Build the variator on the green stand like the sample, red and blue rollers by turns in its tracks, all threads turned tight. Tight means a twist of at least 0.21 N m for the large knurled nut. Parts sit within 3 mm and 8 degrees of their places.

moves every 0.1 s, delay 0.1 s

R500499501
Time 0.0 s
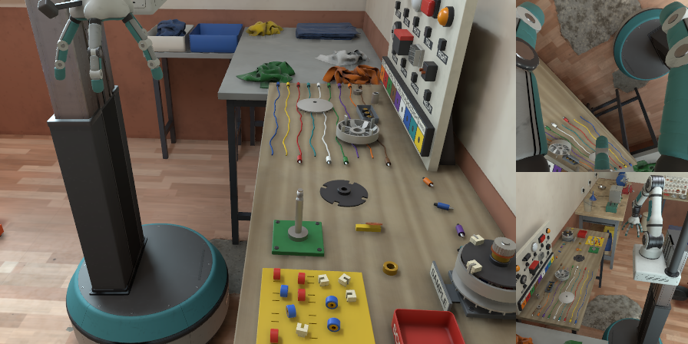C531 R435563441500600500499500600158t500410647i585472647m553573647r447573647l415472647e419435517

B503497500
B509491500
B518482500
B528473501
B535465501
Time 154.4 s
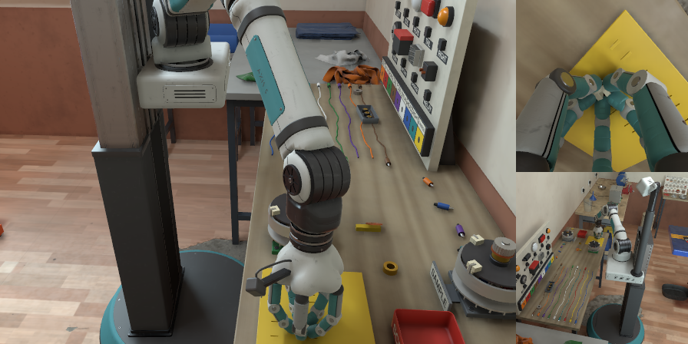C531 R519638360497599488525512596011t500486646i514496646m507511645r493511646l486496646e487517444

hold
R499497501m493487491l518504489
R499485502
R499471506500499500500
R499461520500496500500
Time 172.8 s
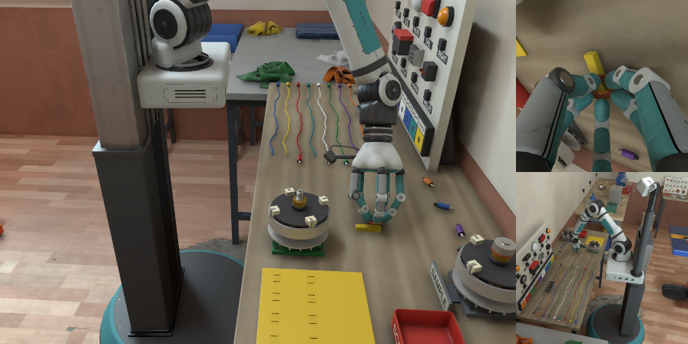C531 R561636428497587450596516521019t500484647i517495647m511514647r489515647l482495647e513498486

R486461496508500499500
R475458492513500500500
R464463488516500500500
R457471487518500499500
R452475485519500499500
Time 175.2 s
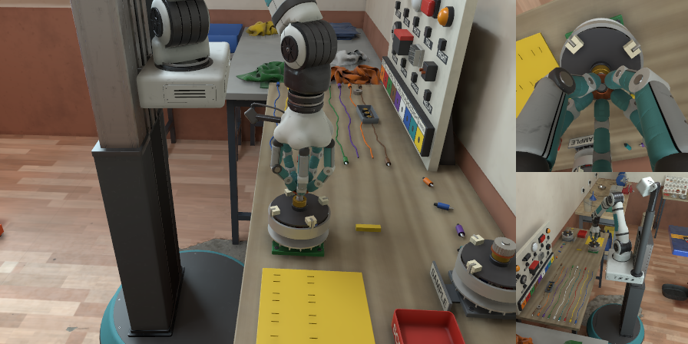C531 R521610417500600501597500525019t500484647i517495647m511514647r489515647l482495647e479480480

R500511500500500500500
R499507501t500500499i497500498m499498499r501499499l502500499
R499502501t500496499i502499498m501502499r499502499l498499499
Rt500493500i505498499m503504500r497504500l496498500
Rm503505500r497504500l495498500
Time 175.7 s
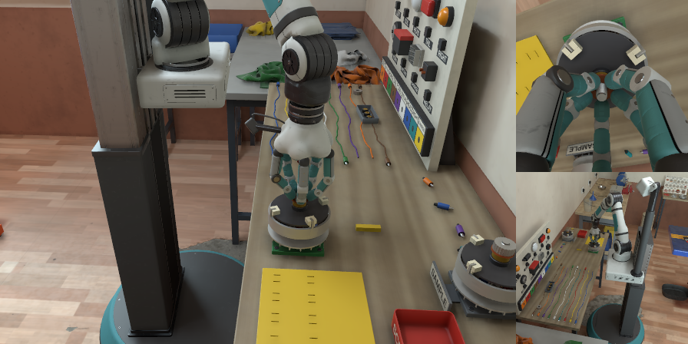C531 R521615417499600501597500526021t500482646i518494646m511515646r489515646l482494646e481481478

Rl497499500
hold
hold
hold
R500485502t500496500i503499500m502502500r498503500l497499500
R501472506t500494500i506498500m504505500r497505500l494498500
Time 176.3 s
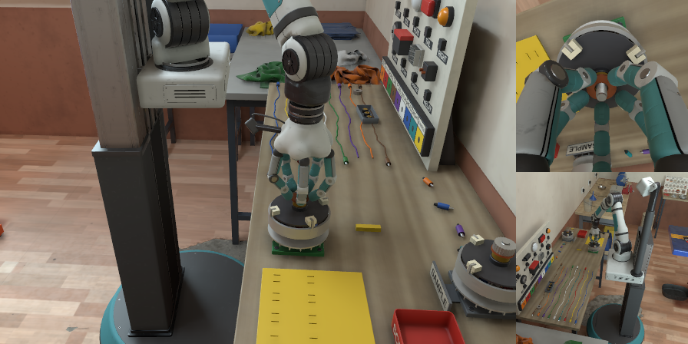C531 R521614417499600501597501526031t500477647i522493646m514519647r486519646l478493646e481481478

R506469520500499500500
R511474535t500497500m502503500
R515487547500498500500
R518500554500496500500
R519507557501495500500
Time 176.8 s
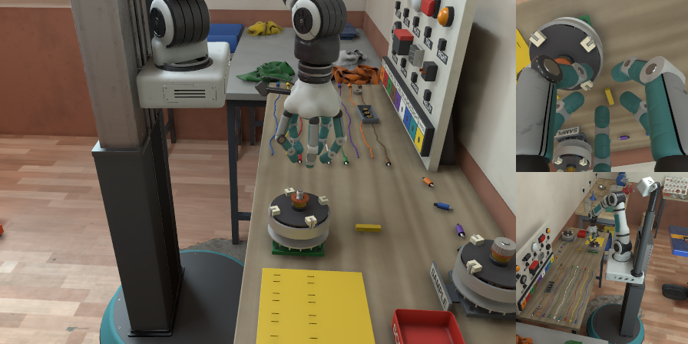C531 R527602434499600500596501528042t500471647i528491646m517524647r483523646l472491646e476475491

R519508557501495500500
R519508557501495499500
R518508557501494499500
R518509557500493500500
R519509557500493500500
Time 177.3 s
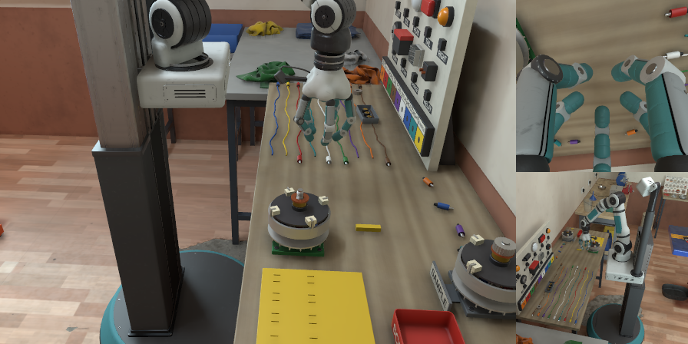C531 R538607466499600500592501538042t500471647i528491646m517524647r483524646l472491646e477472502

R519508557501493499500
R519508557501494499500
R519509557501494499500
R519509557501493500500
R519508557501493500500
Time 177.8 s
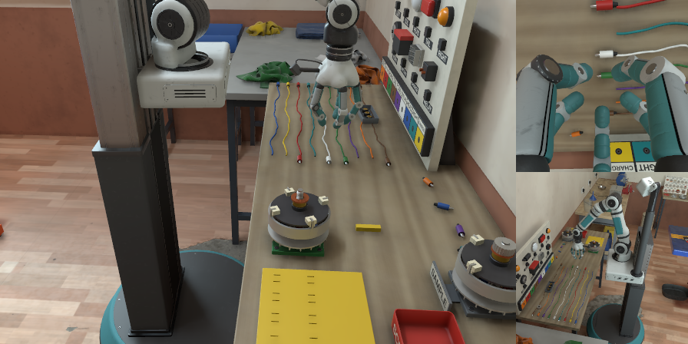C531 R548612497499600499587501550042t500471647i528491646m517524647r483524646l472491646e482473510

R519508557501494499500
R520508557501494499500
R519509556501493500500
R519509556501493500500
R519508557501493499500
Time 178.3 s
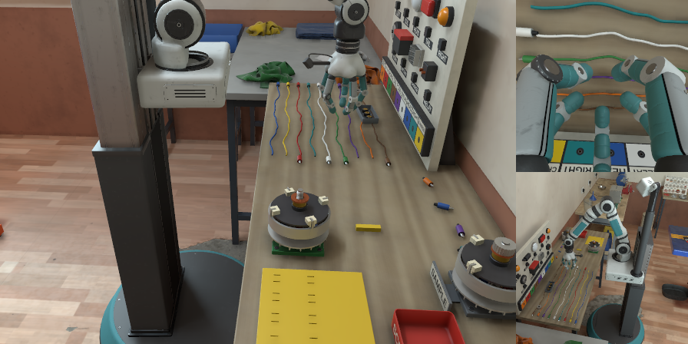C531 R559617529499600499580501560042t500471647i528491646m517524647r483524646l472491646e492477520

R520508557501493499500
R520508556501494499500
R519508556501494500500
R519508556501493500500
R519508556501493499500
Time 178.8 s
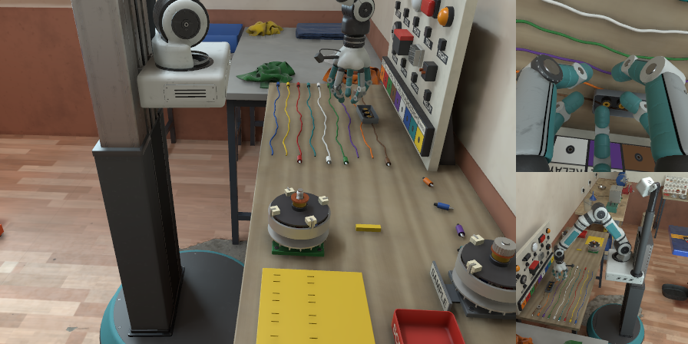C531 R570621561499600499572501569042t500471647i528491646m517524647r483524646l472491646e503484534

R519508556501494499500
R519508556501494500500
R518508556501494500500
R518508556501495499500
R518507556501496499500
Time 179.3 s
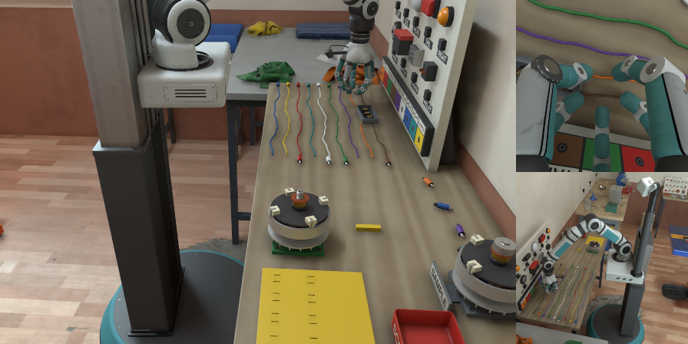C531 R580627592499600499563501577042t500471647i528491646m517524647r483524646l472491646e512498550

R518507555
R517507552501498500500
R514506542
R510503529
R504500514501500499500
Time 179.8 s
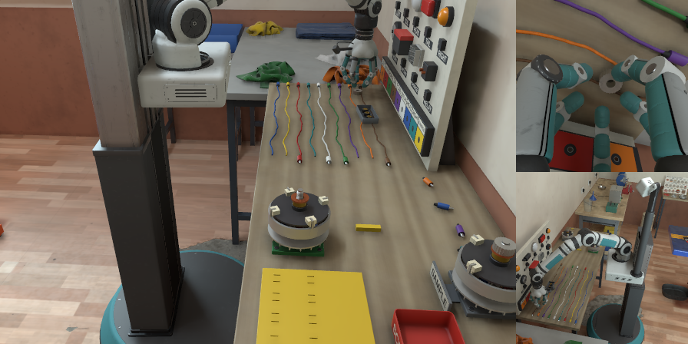C531 R590631620499600499560501580042t500471647i528491646m517524647r483524646l472491646e518518564

R500499503
hold
hold
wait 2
R499498498
hold
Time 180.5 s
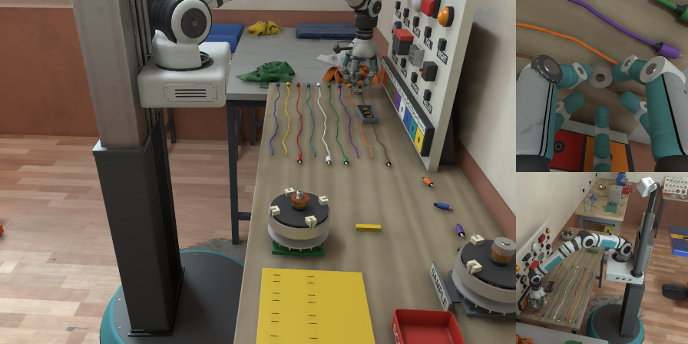C531 R590631622500600500560500580042t500471647i528491646m517524647r483524646l472491646e519521566

hold
hold
R499508498t500501500i499500500m499499500
R499517498t500505498i494502498m496495498r503495498l505502498
R499519498t500502500i499500500m499499500r500499500l501500500
R500515499t500502499i498500499m499498499r501498499l502501499
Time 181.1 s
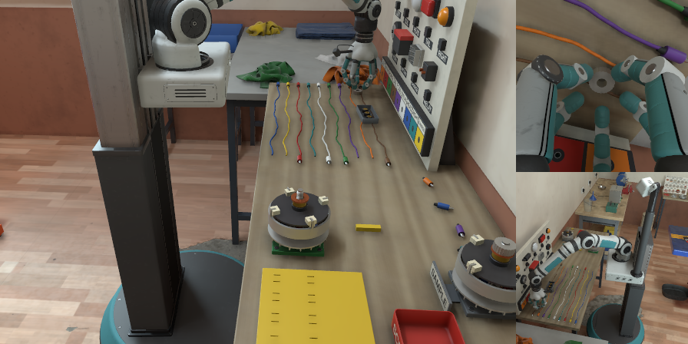C531 R590635622500600500560500580039t500472646i527491646m516522646r484523646l473491646e520523566

R499509499t500505498i494502497m496494497r504495497l506502497
Rt500502501i499500501m499499501r501499501l501500501
R499499499t500502502i499501502m499499502r501499502l501500502
Rt500497501i500500502m502503502r500500502l500500502
Rt500497500i496501500r502497500l503501500
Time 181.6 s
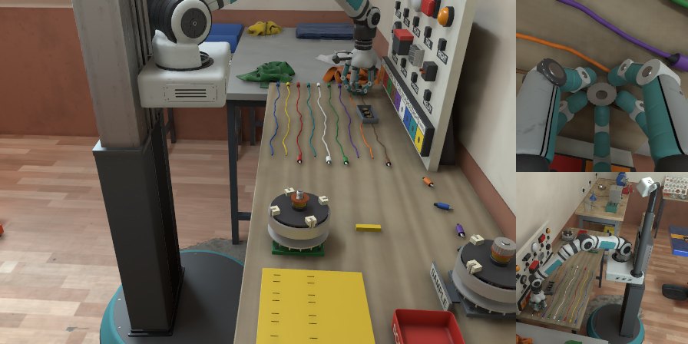C531 R591640622500600500560500580032t500476647i524492646m514519646r486520646l476492646e521526567

Ri495501500r503496500l505502500
Ri495501500
Rt500502499i498501499m498498499r501499499l501501499
Rt500507497i491503495m494492496r505493495l508503495
Rt500511495i485505491m490486492r509488491l514505491
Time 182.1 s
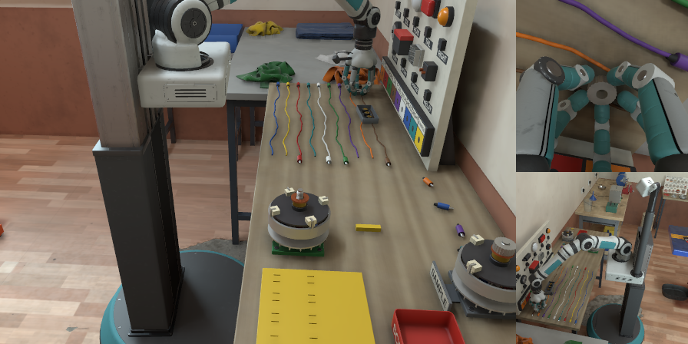C531 R591640622500600500560500580033t500474646i521493647m515521647r487518647l479493647e521526567

Rt500511494i482506489m490486491r511485490l517505490
R498494496t500509496m491488492r510486491l516505491
R496487491i483506490
R492483478
R486486461
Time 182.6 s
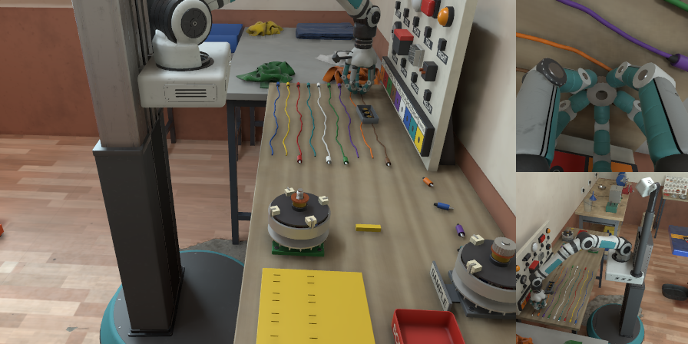C531 R590638620500600500560500580026t500478645i520493646m512517645r488517645l480493645e520523566

R483489449500499500500
R481490444500496500500
R480490443500492500500
R479490442500488500500
R479490442499486501500
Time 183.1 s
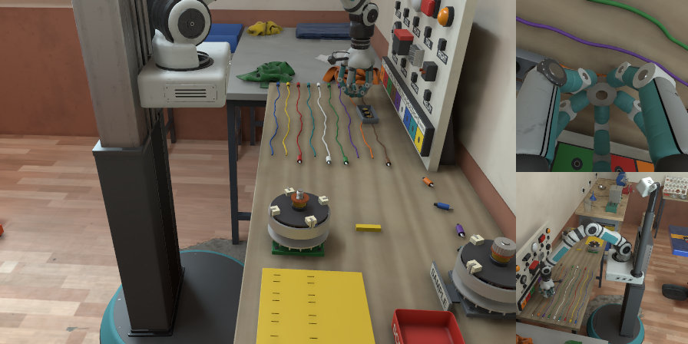C531 R581632594500600501555499584026t500478645i520493646m512517645r488516645l480493645e515502553

R480489442499484501500
R481489442499483500500
R480490442500484500500
R479490442500485501500
R480490442499485501500
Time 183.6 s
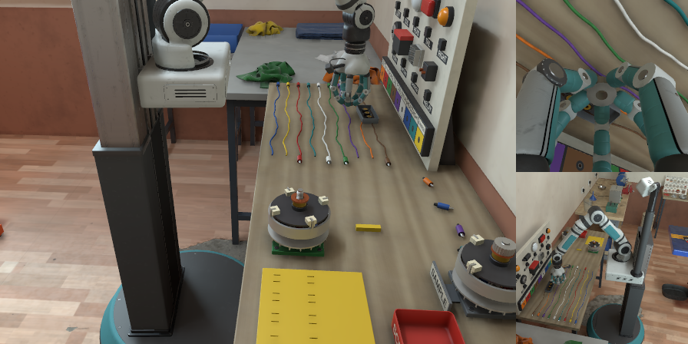C531 R570627562500600501528499596026t500478645i520493646m512517645r488516645l480493645e507488536

R480490442499486500500
R480490442499487500500
R480490442499488500500
R480490442500489500500
R480490442500489501500
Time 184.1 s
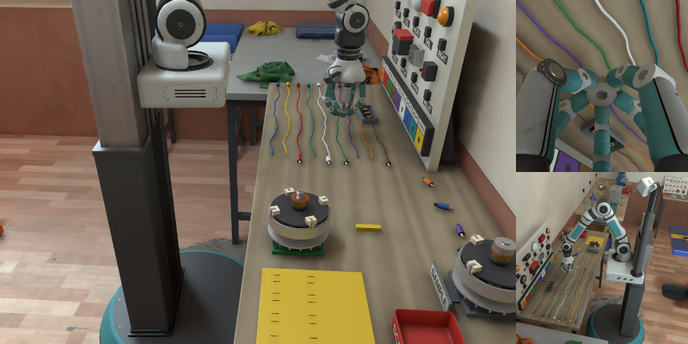C531 R559622530500600501502499600026t500478645i520493646m512517645r488516645l480493645e497479521

R480490442499490501500
R481490442499491500500
R481490442499491500500
R480490442499492500500
R480490442499492500500
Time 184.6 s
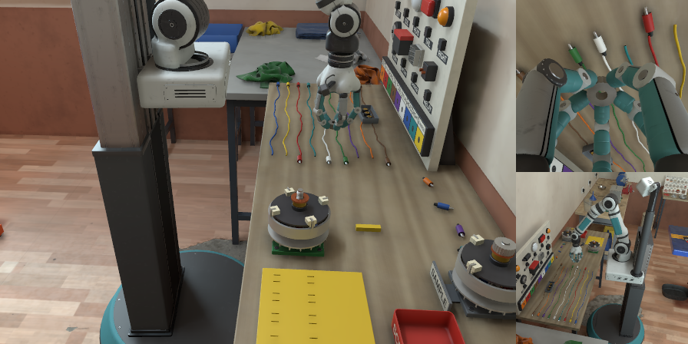C531 R549617498500600501484499599026t500478645i520493646m512517645r488516645l480493645e487474510

R481490442499492501500
R481490442499492501500t500509495i483505490m493488493l515506491
R481490441499491500500
R480490441499491500500
R481490441499492501500
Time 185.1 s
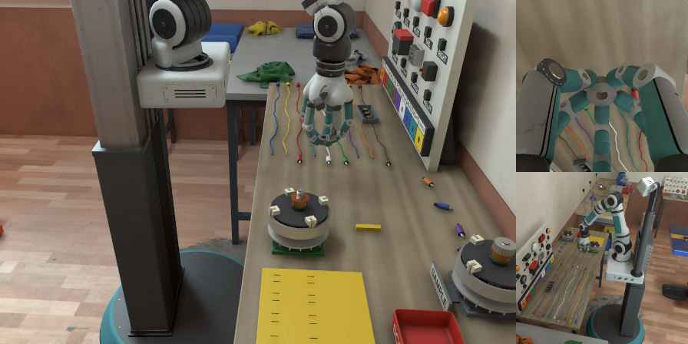C531 R538612467499600501468499595026t500478645i520493646m512517645r488517645l480494645e480473501

R481490442499493501500
R481490442499495500500
R481490441
R482491444500502501500
R484492449500504501500t500509496m491489493
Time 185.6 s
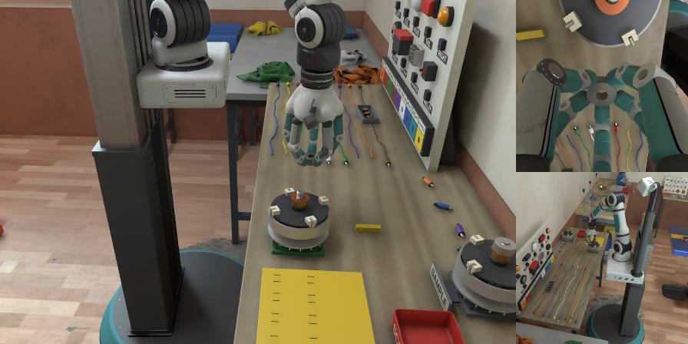C531 R527607435499600501458499591026t500478644i520493646m512517645r488517645l480494645e477475491

R487499461499504500500
R492510478499503500500
R497512491
R500506498
hold
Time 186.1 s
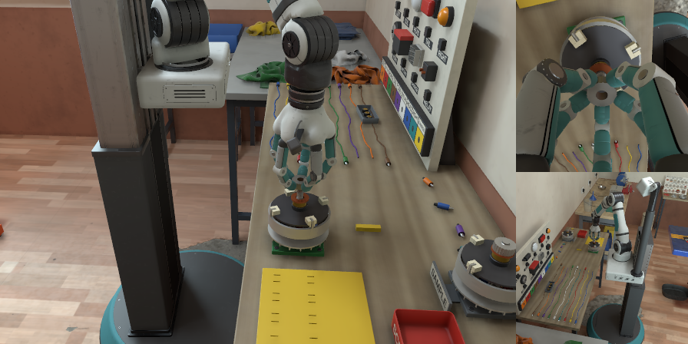C531 R521609417499600501463499593026t500478645i520493646m512517645r488517645l480494645e479479481

R499499501
hold
hold
hold
R500499502l516505492
hold
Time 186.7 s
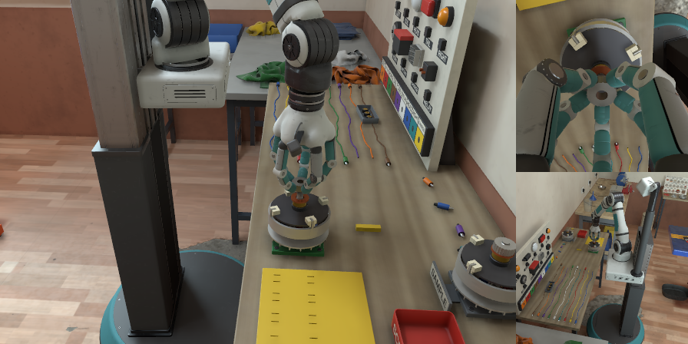C531 R521609417499600501463499593026t500478645i520493646m512517645r488517645l480494645e479480480

hold
hold
R499503501
R499507501499501500500
R499508500
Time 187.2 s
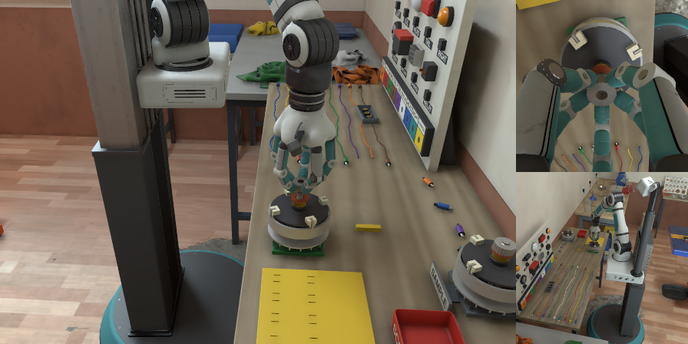C531 R521610417499600501463499593026t500478645i520493646m512517645r488517645l480493646e479480480

R500507500
hold
R499500501
R499499501
hold
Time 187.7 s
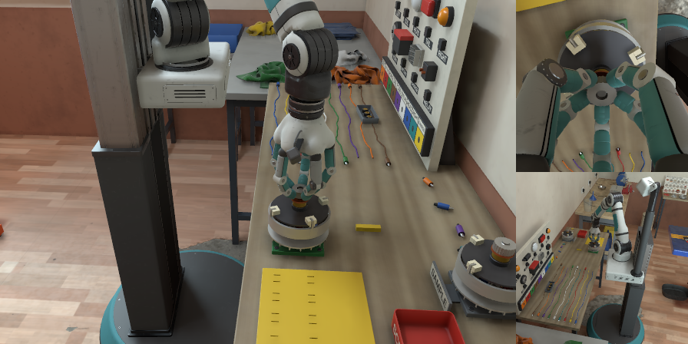C531 R521613417499600500464500593026t500478645i520493646m512517645r488517645l480493646e480481479

R499499501500503500500
R499499501500522500500
R499499501500542500500
R499499501499550500500
R499499501499552500500
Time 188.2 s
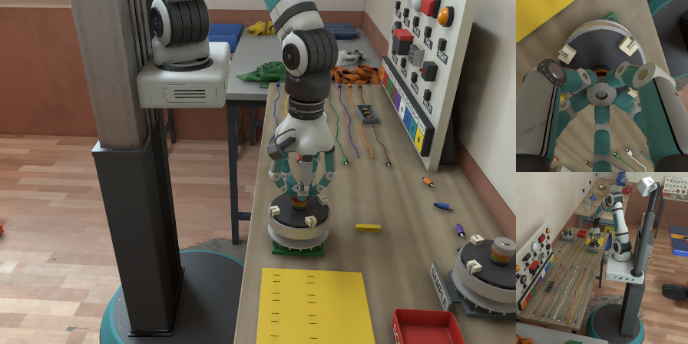C531 R521613417499600500505500600026t500478645i520493646m512517645r488517645l480494646e480481479

R499499501500552500500
R499499501500552500500t500510495i484506491r509487492l517504491
R499499501499553500500
R499499501499553500500
R499499501500552500500
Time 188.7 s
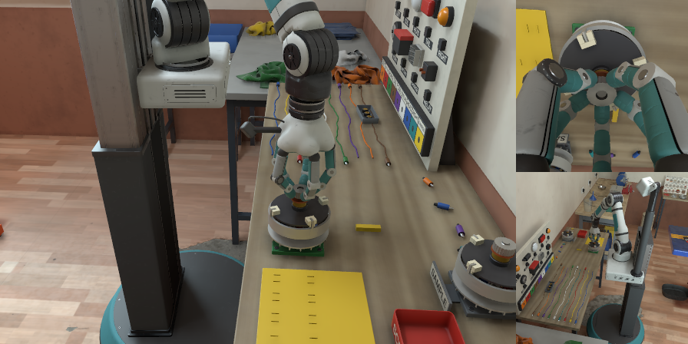C531 R521613417499600499587501549026t500478645i520493646m512517645r488517645l480494646e480481479

R499499501500552500500
R499499501499552500500
R499499501499552500500
R499499501499552500500
R499499501499552500500
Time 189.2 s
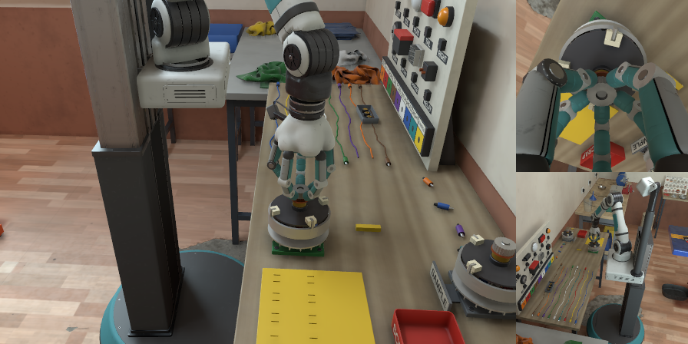C531 R521613417498600500589501454026t500478645i520493646m512517645r488517646l480494646e480481479

R499499501499552499500
R499499501499553499500
R499499502500553500500
R499499502500552500500
R499499501499552500500
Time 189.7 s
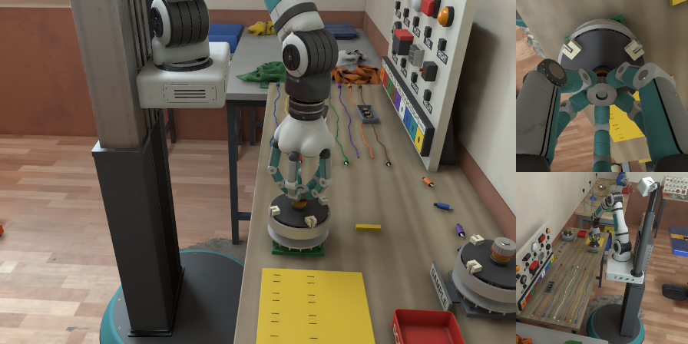C531 R521613417499600500510500400026t500478645i520494646m512517645r488517646l480494646e480481479

R499499501499552500500
R499499501499552500500
R499499501499552500500
R499499501499552500500
R499499501499552500500
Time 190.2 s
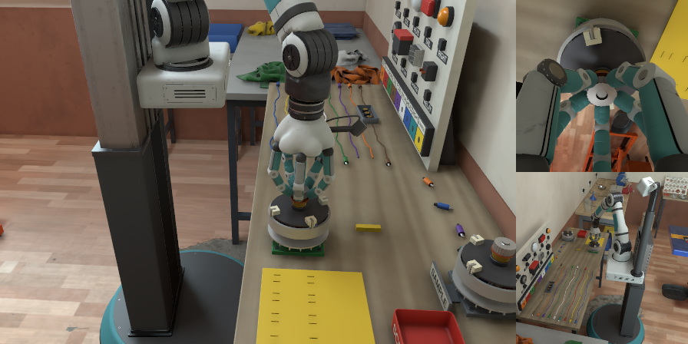C531 R521613417499600500422499437026t500478645i520494646m512517645r488517646l480494646e480481479

R499499501499552500500
R499499501499553500500
R499499501499553499500t500508496i485505493m492490494r508487493l515505492
R499499501499552499500t500504498i493502497m496495497r504494497l507502497
R499499501500552500500t500499500i500500499m499500500r500501500l500499500
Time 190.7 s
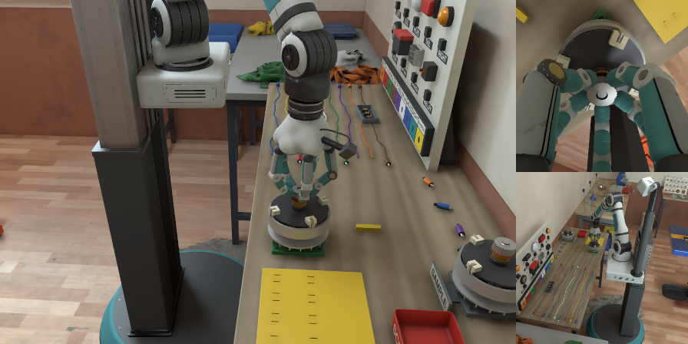C531 R521613417499600499405500532026t500478645i520493646m512517645r488517646l480494646e480481479

R499499501500538500500i500500499m500501500
R499500501500517500500i500500499m500501500r499501500l499500500
Rt500500499i501500500m500501500
Rt500499500m501501500r499501500l499500500
Ri501501500
R500499501500486500500t500499500l499499499
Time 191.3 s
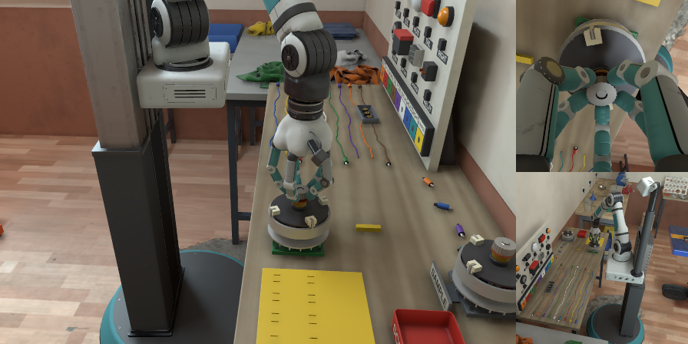C531 R521613417499600500428500570031t500476645i522492646m513519646r487519646l478493646e480481479

R500499500500465500500
R500499500500452500500
R499499501500448500500t500501500
R499499501501447500500t500500501i502499500m501502500r498502500l498500501
R499499500501448500500
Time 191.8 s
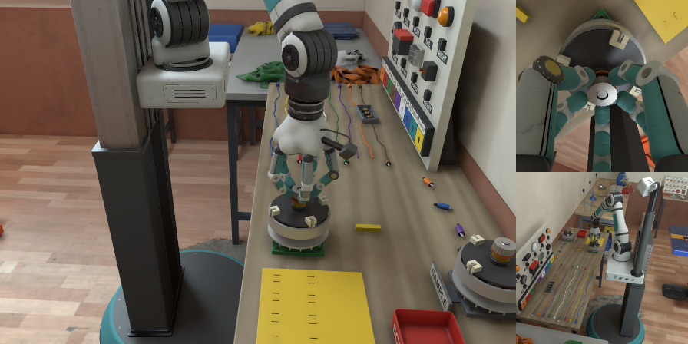C531 R521613417499600500401499512032t500475645i523493646m514519646r486519646l477492645e480481479

R500499500500448500500m501501500
R500499501500448500500t500499500i501499500m501501500r499501500
R499499501501448500500t500498500m501501500r499501500l499499500
R499500501501448500500t500498501m501501501
R499500500500448500500i501500500m501501501
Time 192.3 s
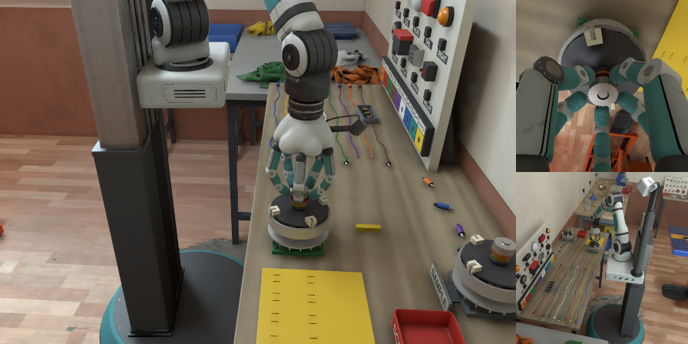C531 R521613417499600500436499423036t500474646i525492646m515521646r484521646l475492646e480481479

R499499500500448500500
R500499501501448500500
R500499501501447500500
R499499500500447500500l499500500
R499499500500448500500
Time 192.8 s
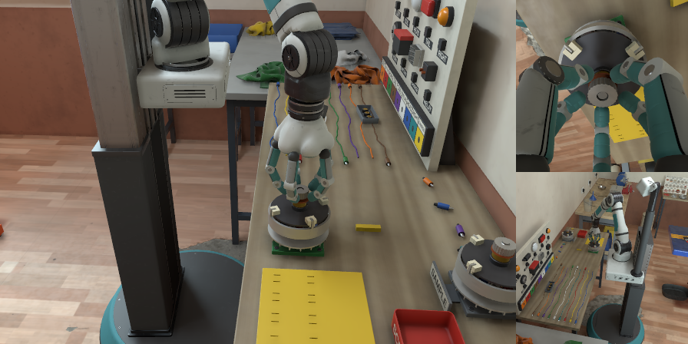C531 R521613417499600500530500405038t500473647i526492646m516522646r484522646l475491646e480481479

R499499501501448500500
R500499501501448501500
R500500501500448500500
R500500501500448500500
R499499500500448500500
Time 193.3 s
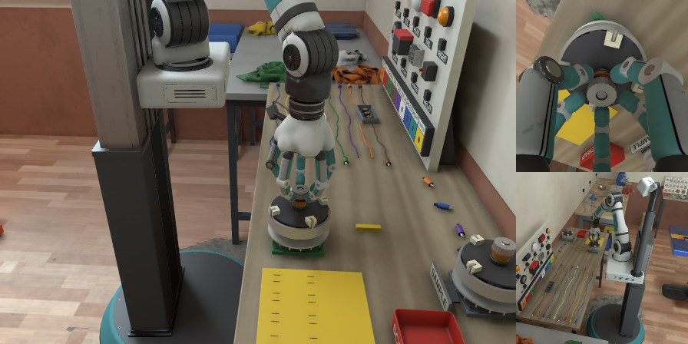C531 R521613417499600500596501473038t500473647i526492646m516522646r484522646l474491646e480481479

R499499500501448500500
R499499501501448500500
R499499501500448500500
R499499501500448500500
R500499501500448500500
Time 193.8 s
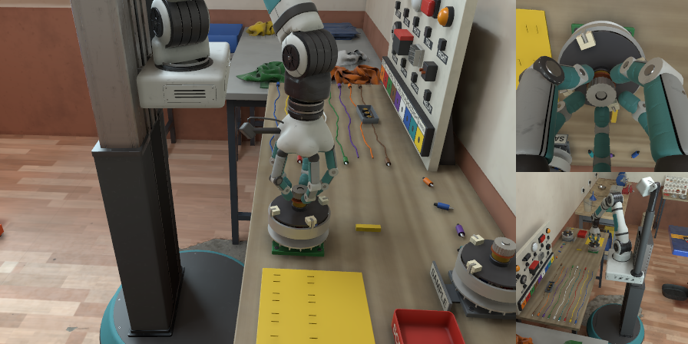C531 R521613417499600500575501566038t500473647i526492646m516522646r484522646l474491646e480481479

R500499500501448500500
R499499500501447500500t500503500i498500500m498498500r501499500l502501500
R499500500500447500500t500505500i496501500m497496500r502497500l504501500
R499500501500455500500t500505500
R499499501500475500500t500505500i496501500m497496500r502497500l504501500
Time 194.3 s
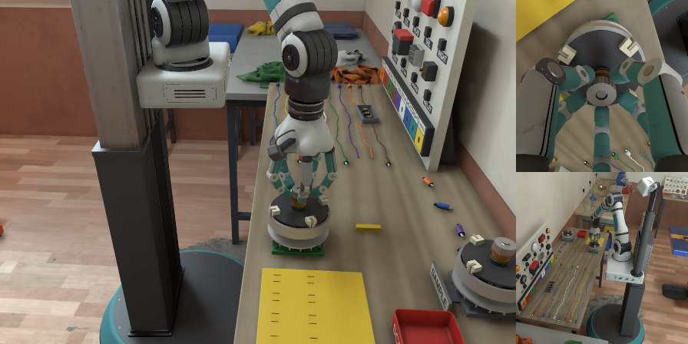C531 R521613417499600500485500599035t500475647i525492646m515521647r485521646l475492646e480481479

R500499501500492500500t500501500i496501500m497496500r503497500l504501500
Ri496501500m497496500r503497500l504502500
Ri498501500m500500499r503496500l499500500
R499499501500507500500t500507497i495502497m496495496r503496497l505502497
R499500501500527500500t500512495i488504494m492489493r506491494l512504494
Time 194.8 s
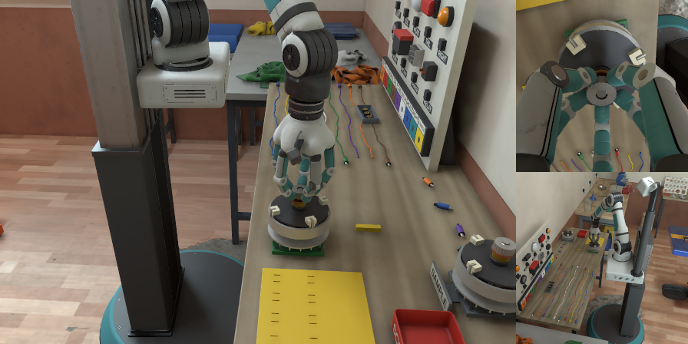C531 R521613417499600500463500593029t500476647i521493647m513518647r487518647l478493647e480481479

R500500501499544500500t500516492i483506490m488484490r510486490l519506490
R499499501499551500500r509486491
R499499501499552500500l517505491
R499499501499552500500
R499499501499552499500
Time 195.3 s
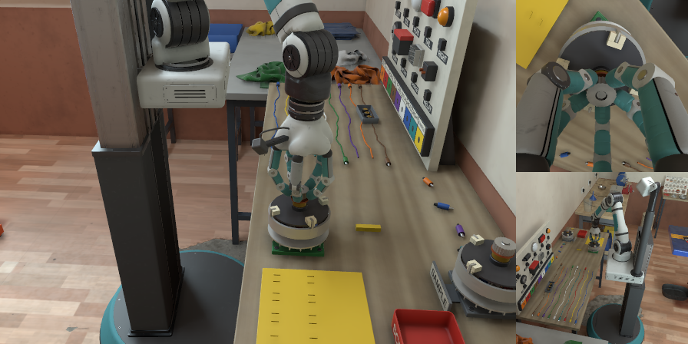C531 R521613417499600500538501593026t500479647i519493646m512516646r488517646l479493646e480481479

R499499501500553499500
R499499501500553500500
R499499501499552500500
R499499501499552500500
R499499501500552500500
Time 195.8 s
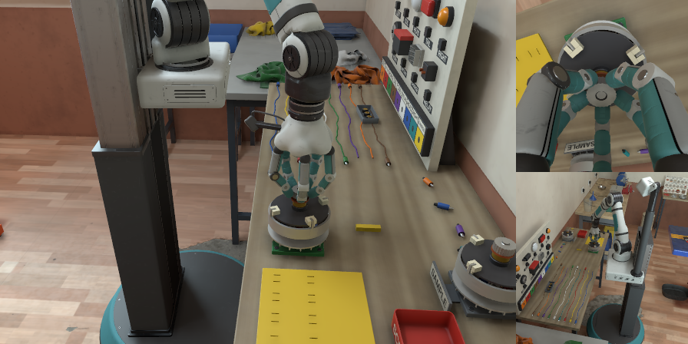C531 R521613417499600500598501519026t500479647i519493646m512516646r488517646l479493646e480481479

R499499501500552500500i485506491m489486491r508485491l518504490
R499499501499553500500
R499499501499553500500
R498499501500552500500
R498499501500552500500
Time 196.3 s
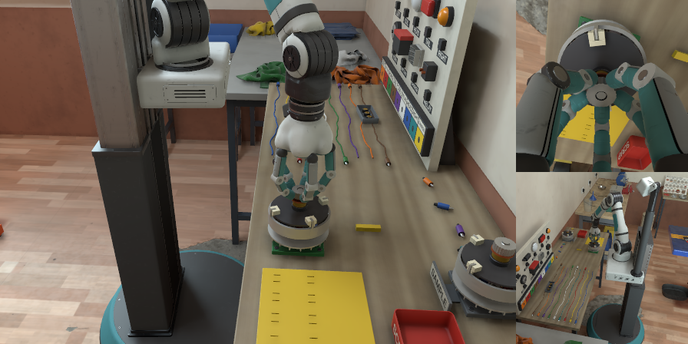C531 R521614417499600500569501427026t500479647i519494645m511517646r488517646l479493646e480481479

R498499501499552500500
R498499501499552500500
R498499501500552500500
R498499501500553500500
R499499502499553500500
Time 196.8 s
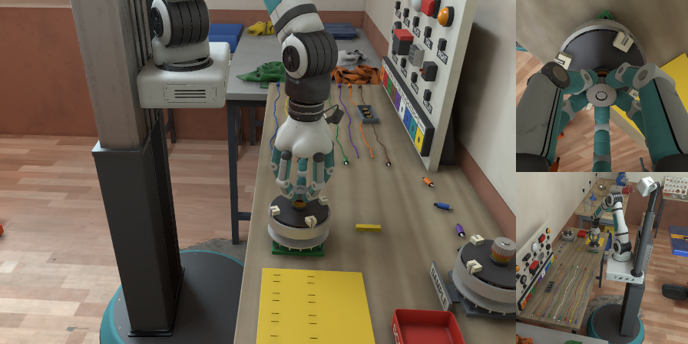C531 R521614417499600500477500403026t500479647i520494645m512517646r488517646l479493646e480481478

R499499502499552500500
R499499502500552500500
R499499502500552500500
R499499502499552500500
R499498502499553500500
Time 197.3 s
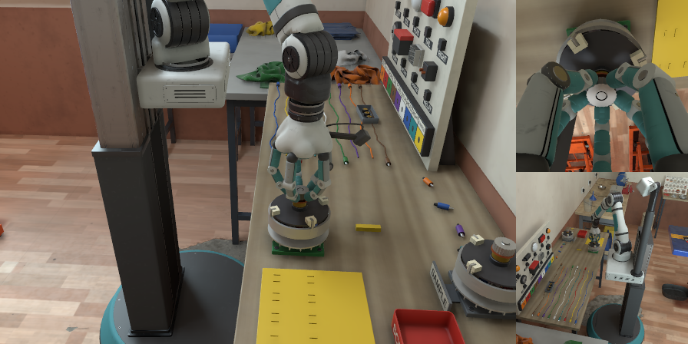C531 R521614417499600500406499467026t500479647i520494645m512517646r488517646l479493646e480481478

R499498502500553500500t500511495i488504494m492488493r507488493l514504493
R499499502500552500500t500504498i495502498m497495498r503495498l505502498
R499499502499551500500t500499500i500501500m500501500r499500500l499500500
R499499502499534500500i500500499r499500500
R500499501500513500500i500500499m500501500r499501500
